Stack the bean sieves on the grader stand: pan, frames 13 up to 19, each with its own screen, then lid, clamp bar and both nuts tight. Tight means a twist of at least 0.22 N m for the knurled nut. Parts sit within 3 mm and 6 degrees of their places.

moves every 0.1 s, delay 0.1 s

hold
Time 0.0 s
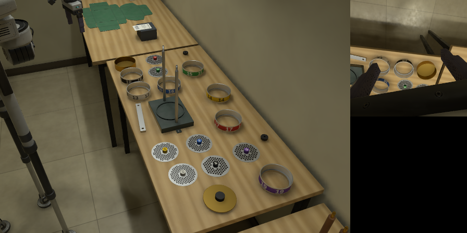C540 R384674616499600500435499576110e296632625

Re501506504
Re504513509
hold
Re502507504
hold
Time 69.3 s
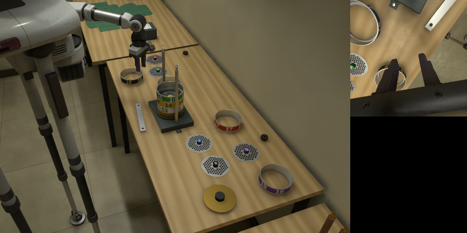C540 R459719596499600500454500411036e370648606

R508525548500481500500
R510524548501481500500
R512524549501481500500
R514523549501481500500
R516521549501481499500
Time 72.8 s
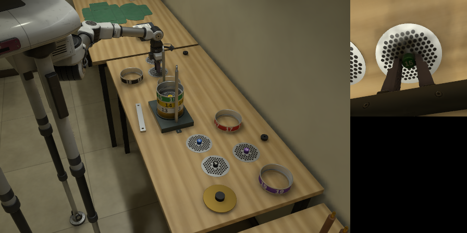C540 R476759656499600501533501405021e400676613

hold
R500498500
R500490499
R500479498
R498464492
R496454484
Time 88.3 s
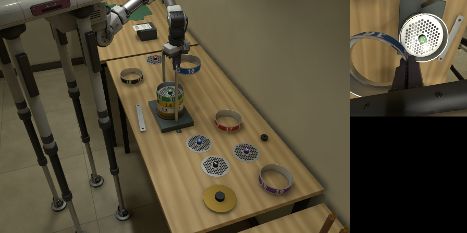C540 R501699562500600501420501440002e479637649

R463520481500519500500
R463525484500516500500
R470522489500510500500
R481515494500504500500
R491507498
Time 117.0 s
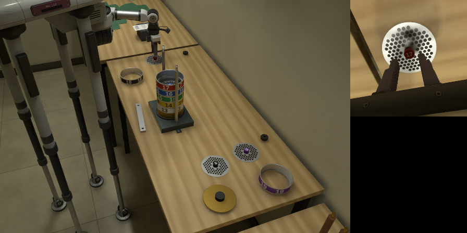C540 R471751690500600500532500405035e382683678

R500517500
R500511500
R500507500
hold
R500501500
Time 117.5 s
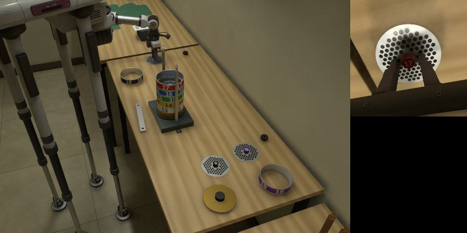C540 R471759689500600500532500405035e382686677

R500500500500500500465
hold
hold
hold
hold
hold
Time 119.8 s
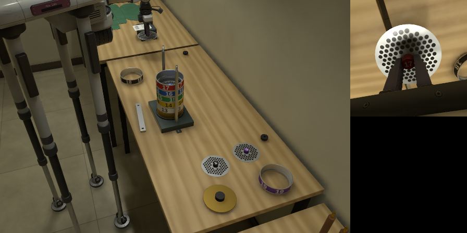C540 R461723697500600500533500405020e373668675

B493491500
B489485500
B484480500
B481475500
B478471500
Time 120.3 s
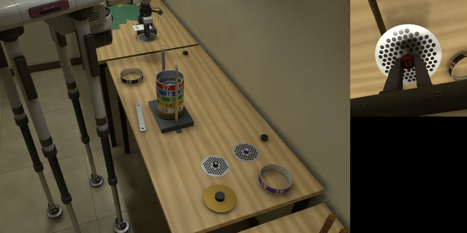C540 R461723690500600500533500405020e373668668

B475467500
B472464500
B470461500
B468459500
B466457500
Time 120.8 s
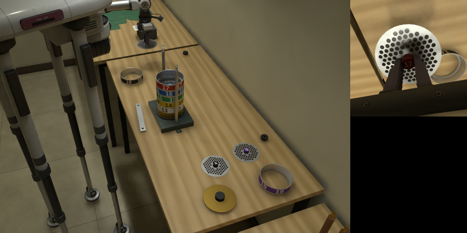C540 R462723669500600500533500405020e374668646

B465455500
B465454500
B465454500
B465455500
R500500500 B466456500
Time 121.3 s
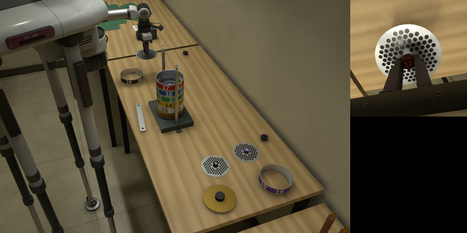C540 R463723639500600500533500405020e375668617

B467458500
B469460500
B471463501
B474466501
B477469500
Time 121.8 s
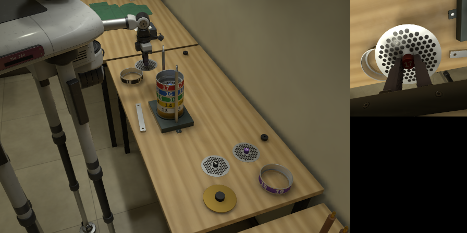C540 R464723612500600500533500405020e376668590

B480473500
B483478500
B486483500
B490488500
B495493500
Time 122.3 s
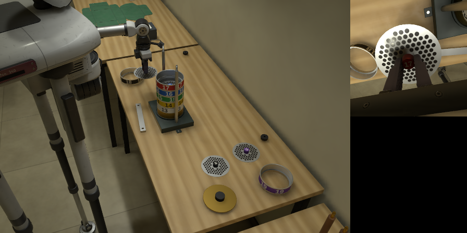C540 R464723596500600500533500405020e376668574

hold
hold
hold
hold
hold
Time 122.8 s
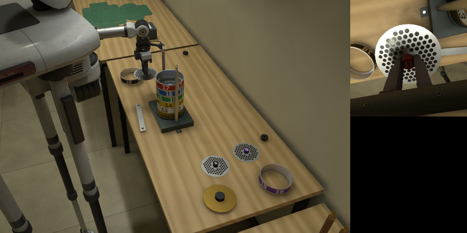C540 R464723594500600500533500406020e377668572

hold
R499490499
R499479496
R496465489
R494457481
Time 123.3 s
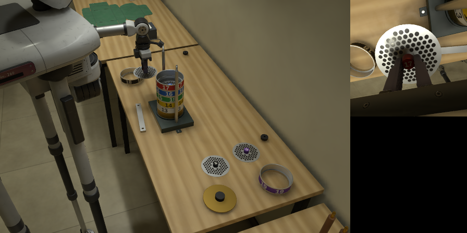C540 R464719593500600500533500406020e376666571

R494456470
R497462461
R504471455
R512478452
R523486453
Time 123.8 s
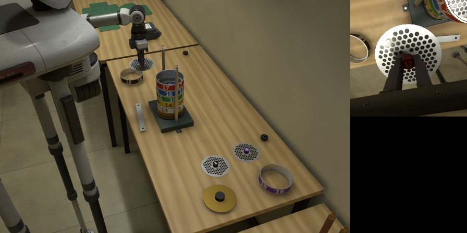C540 R462700577500600501533501406020e373655568

R531493457
R540500466e542491518
R545504475e549493518
R548506487e551496516
R546507495e548498512
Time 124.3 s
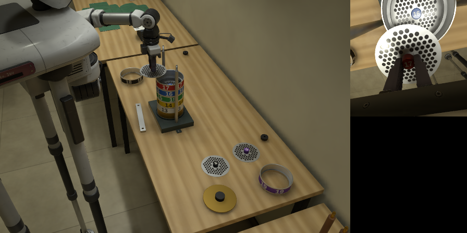C540 R479697557499600500533500406020e391649575

R536506500
R523504502
R511502502
hold
hold
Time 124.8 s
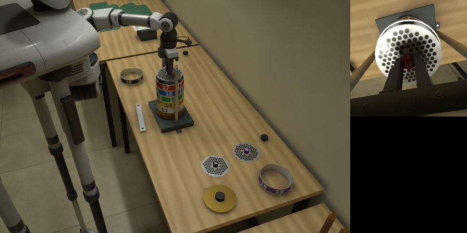C540 R495699556500600500533500406020e407648578

hold
R500502500
R500504499
R500506499
R500506500
R500506500
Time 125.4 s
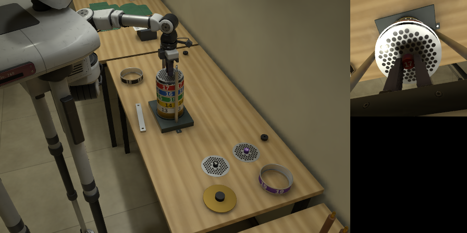C540 R495701556500600500533500406020e407649579

R500506500
R500507500
R500508500
R500511500
R500512500
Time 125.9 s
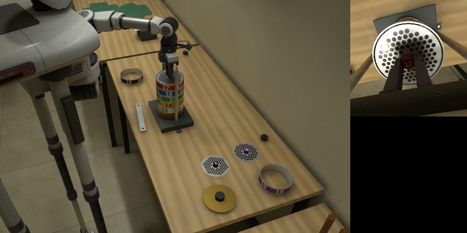C540 R495705556500600500533500406020e407650579

R500511500
R500510500
R500508500
R500505500
hold
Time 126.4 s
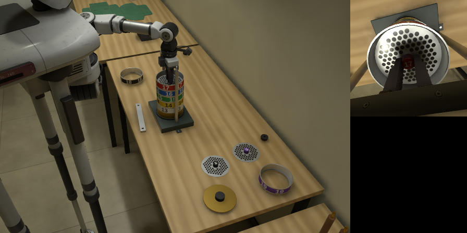C540 R495710556500600500533500406020e407653580

R500501500
hold
hold
R500501500500500500516
hold
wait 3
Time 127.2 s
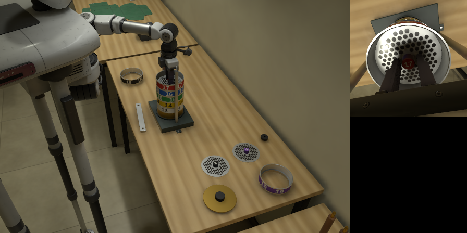C540 R495711556500600500533500406036e407653580

hold
R500495500
R500486500
R499480500
R499480500
R491480504500503500500
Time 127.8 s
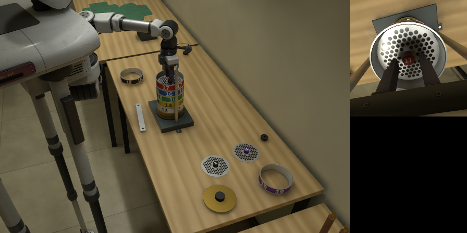C540 R494706556500600500533500406036e407651579

R479478510500507500500
R466478516500511500500
R457480521500515500500
R454488526500518501484e452501485
R454498530500519501500e451499481
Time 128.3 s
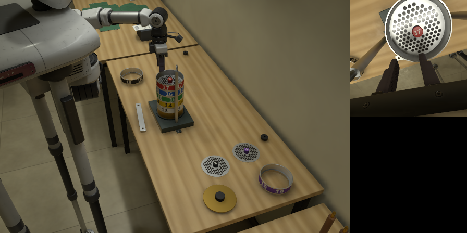C540 R482695562500600500519500402036e393649576

R456509533500519500500
R459518534500519500500
R462525535500518500500
R465530536500518501500
R469533536501517501500
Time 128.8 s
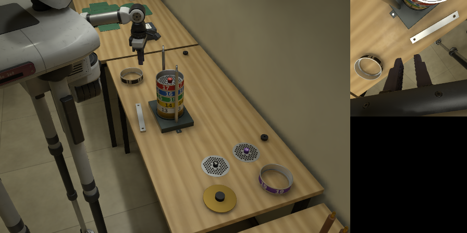C540 R461700579500600500486500401020e372656568

R472534536501517500500
R474535537500517500500
R475535538500518500500
R475536538501519500500
R475535538501520500500
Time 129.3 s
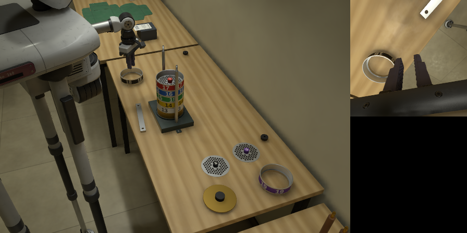C540 R446718598500600499456499410020e364668563

R475534538501520500500
R476534538501520500500
R476533538500519500500
R477531537500518500500
R482525532501515500500
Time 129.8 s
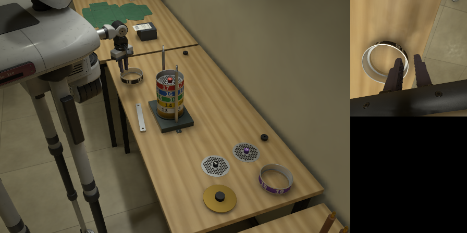C540 R434736618499600499428499431020e363676562

R488517523501511500500
R494509513501506500500
R497504505
hold
hold
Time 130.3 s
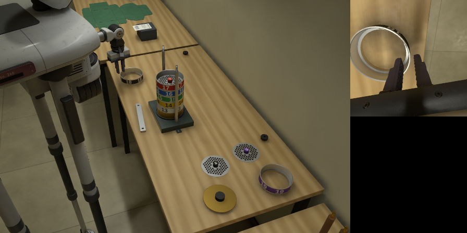C540 R428744629499600500417499444020e365679564

hold
R501499500500501500500
R501501500
R501508499
R501516498
R501520498
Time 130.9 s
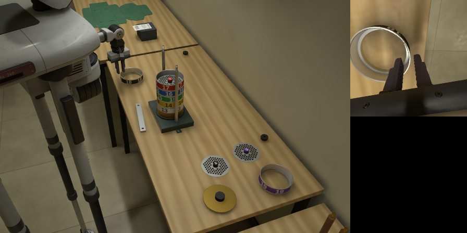C540 R428745629499600500417500445020e365679564

R500522498
R500520499
R500515500
R500510500
R500506500
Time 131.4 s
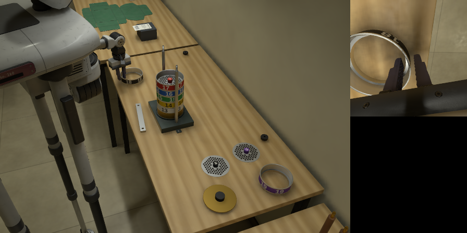C540 R428755628499600500417500445020e366684563

R500503500
hold
hold
R500500500500500500480
hold
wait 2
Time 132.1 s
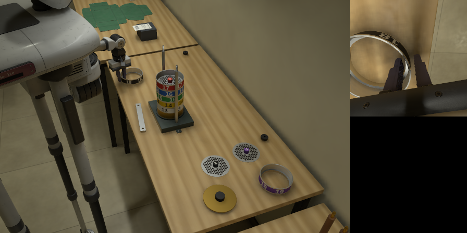C540 R428756628499600500417500445020e366685563

hold
hold
R500498500
R499490500
R498480500
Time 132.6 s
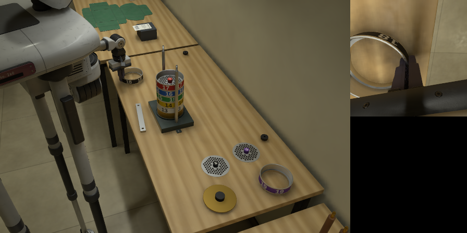C540 R428756628499600500417499445003e366685563

R494465499e493487497
R488454497
R482449497
R478450495
R478453494
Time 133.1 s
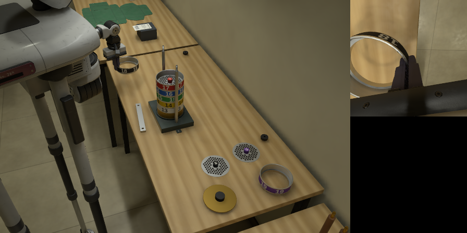C540 R423736627499600500417499445003e362676561

R480457494
R486468495
R492479497
R497491498
hold
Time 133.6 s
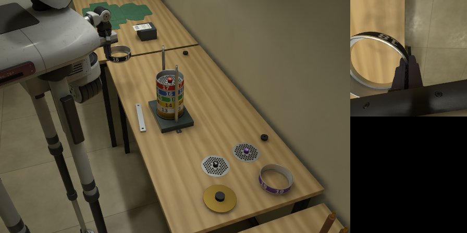C540 R415719625499600500417499444003e356667557

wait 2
R500499500 B500499500
B499495500
B498489500
B496482500
B495476500
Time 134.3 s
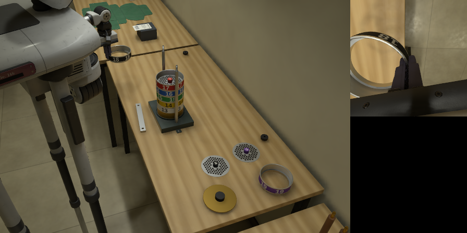C540 R416719623499600500417499444003e357666555

B494471500
B494467500
B493463500
B492460500
B492458500
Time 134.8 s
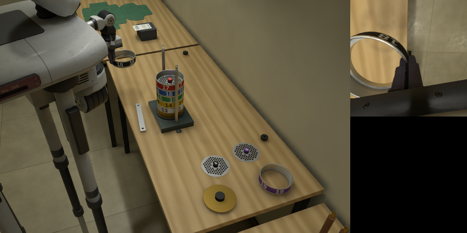C540 R423719609499600500417499444003e364666541

B492456500
B491456500
B491456500
B492458500
B492460500
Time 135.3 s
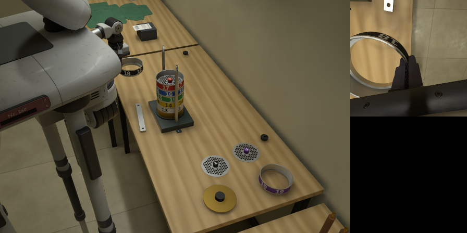C540 R434719589499600500417499444003e375666521

B493464500
B494468500
B495472500
B495477500
B496483500
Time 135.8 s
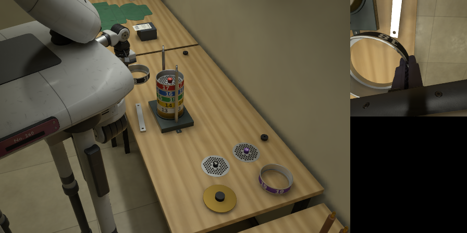C540 R443719573499600500417499444003e384666505

B498489500
hold
hold
hold
hold
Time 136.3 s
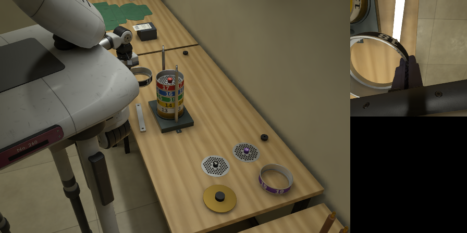C540 R446719568499600500417499444003e386666500

hold
hold
hold
R498491498
R496480494
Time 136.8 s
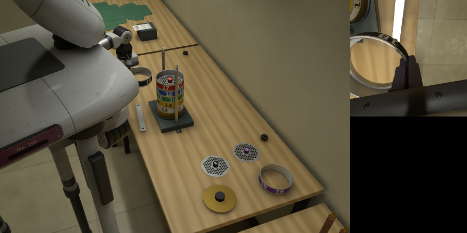C540 R445719568499600500417499444003e386666500

R497466488
R500457483
R509455479500503500500
R519460477500506500500e502466495
R529468477500509500500e507467499
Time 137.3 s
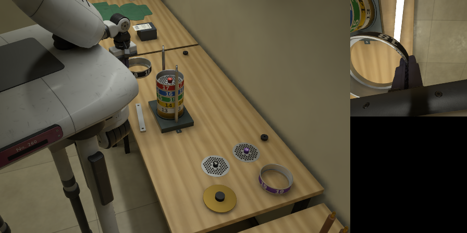C540 R447700561499600500415499447003e384658497

R536476478500511499500
R544486482500512499500
R549494487500511500500
R550502494500509500500
R547507499500506499500
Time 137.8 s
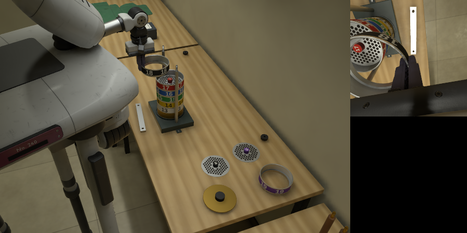C540 R468692551499600500407499463003e391647501

R535508502500503499500
R522506503
R510503502
hold
hold
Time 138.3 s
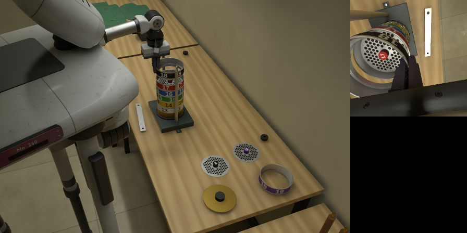C540 R481695552499600500406499467003e402648509

hold
R500504500
R500509500
R500512500
R500512500
R500510499
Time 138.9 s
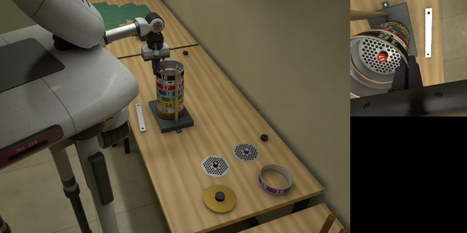C540 R481698552499600500406499467003e401650510

R500509499
R500507500
R500505500
R500502500
R500501500
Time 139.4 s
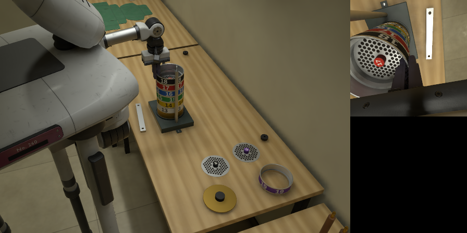C540 R481702551499600500406499467003e401652510

hold
hold
R500501500500500501517
hold
hold
hold
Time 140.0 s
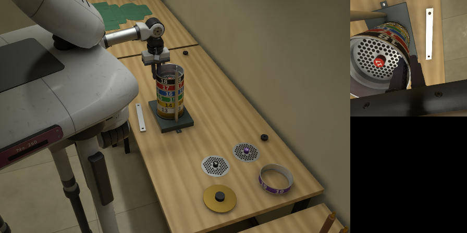C540 R481703551499600500406499467015e401652510

hold
hold
R500495500
R500485500
R502472499500499500500
R505462498500497500500
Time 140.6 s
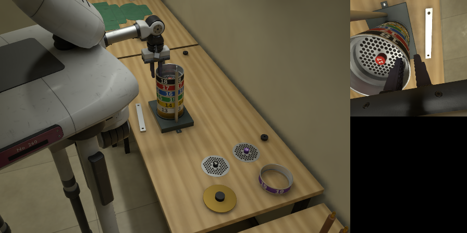C540 R481699551499600500406499467020e401650510

R513457494500492500500
R523456488500487500500
R533461481500483500500
R539469474500481500500
R542481468500481500516
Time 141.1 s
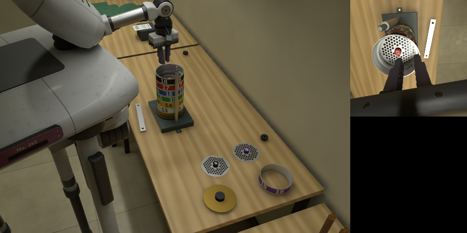C540 R492678545499600501414499448020e409638510

R543492464500481499500
R541505462500481499500e524494508
R537516461500481500500e523505512
R534526461499481500500
R529532462499481500500e520512512
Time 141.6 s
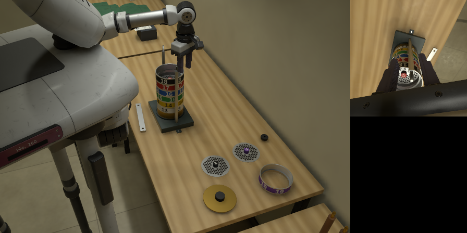C540 R512679526499600501436500423036e422632513

R525536463500481499500e519519513
R523540464500480499500e519518512
R521542465500480500500
R520543466500480500500
R518544467500481500500
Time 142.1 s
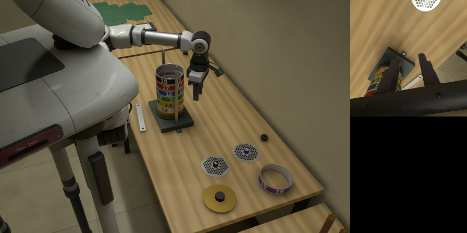C540 R523699507499600501466500406036e433639519

R518545468500481499500
R518545469500481499500
R518545469500480500500
R518546469500481500500
R517546469500481499500
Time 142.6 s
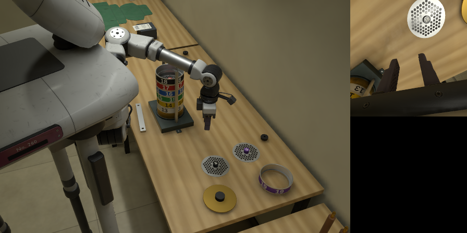C540 R532722490499600501500501400036e448643522

R517545470500481499500
R516543472500482500500e537525501
R514536476500486500500
R510525484500490500500
R506513491500494499500
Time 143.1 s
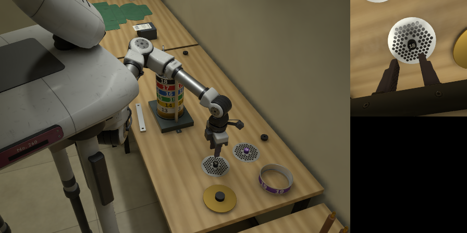C540 R540743476499600501529501404036e467654522

R502505496500497499500
hold
hold
hold
R500509501
R501518501
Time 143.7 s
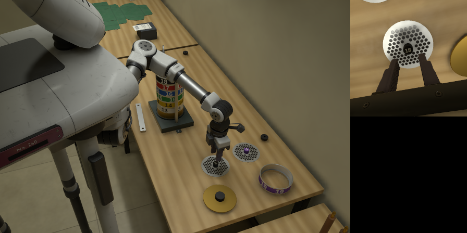C540 R541746474500600501533501405036e470656522

R501524501
R500524501
R500521501
R500516500
R500511500
